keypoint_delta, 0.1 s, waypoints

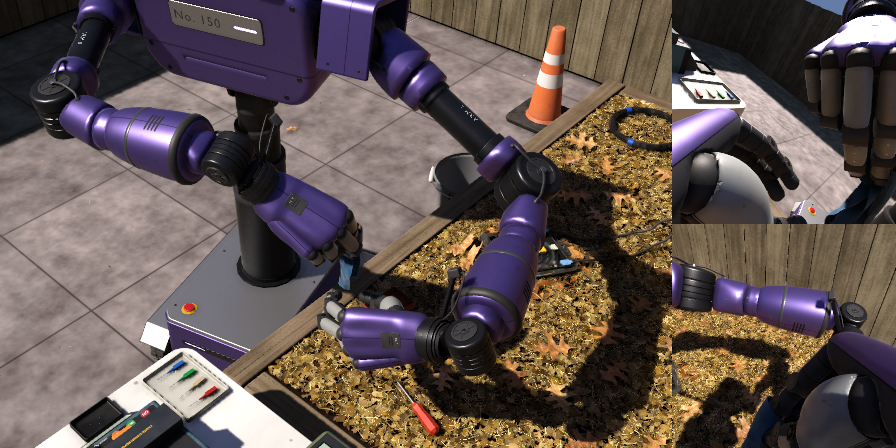R 11 1174 1376, 32 86 39, 78 0 -63, 0, tips 26 71 219, 42 90 220, 11 92 221, -18 75 98, -39 74 89. L 34 1277 1294, -23 43 87, 97 0 26, 35, tips 26 -52 217, 41 -114 219, 11 -113 219, -18 -70 114, -37 -69 103. Camera 2066, 0 63 77, 100 0 0

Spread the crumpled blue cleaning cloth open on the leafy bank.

R500500500t502521493i497489496m499489495r500500500l501500500 L512509504488491505481491495t499501501i500500501m500501501r500500501l500500501
